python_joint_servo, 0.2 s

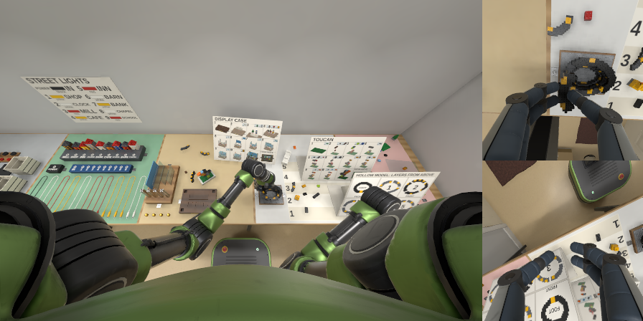R joints 52 -13 131 -34 -94 -129, 222 -495 240, 0 0 -100, 38 93 0, 24, tips 0 -21 146, 12 20 147, -12 20 147. L joints -38 8 89 33 -74 124, 422 -115 131, 0 -1 -100, -3 -100 1, 11, tips 0 16 146, 12 -14 147, -12 -12 147. Torso joints 770. Base. Head 0 59. Camera 99 9 960, 51 0 -86, 0 -100 1
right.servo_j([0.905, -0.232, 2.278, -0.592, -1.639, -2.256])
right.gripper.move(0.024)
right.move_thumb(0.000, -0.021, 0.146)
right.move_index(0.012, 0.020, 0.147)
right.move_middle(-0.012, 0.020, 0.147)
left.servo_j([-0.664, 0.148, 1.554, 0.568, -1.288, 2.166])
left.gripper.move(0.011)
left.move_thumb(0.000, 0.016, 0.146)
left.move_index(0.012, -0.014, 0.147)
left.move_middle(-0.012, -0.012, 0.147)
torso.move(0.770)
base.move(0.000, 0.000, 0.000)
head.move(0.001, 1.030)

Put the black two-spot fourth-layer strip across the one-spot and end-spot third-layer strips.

right.servo_j([0.901, -0.236, 2.284, -0.594, -1.642, -2.254])
left.servo_j([-0.662, 0.147, 1.558, 0.569, -1.290, 2.164])
left.gripper.move(0.000)
left.move_thumb(0.000, 0.010, 0.144)
left.move_index(0.012, -0.010, 0.145)
left.move_middle(-0.012, -0.009, 0.146)
base.move(0.000, -0.001, 0.000)
head.move(0.000, 1.030)
